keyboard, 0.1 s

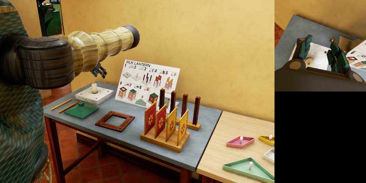R -267 552 1551, 28 78 56, 89 0 -45, 58. Base. Camera 718, 0 41 91, 100 0 0

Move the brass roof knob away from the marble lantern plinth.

> d18 f3 w11 e2 x4
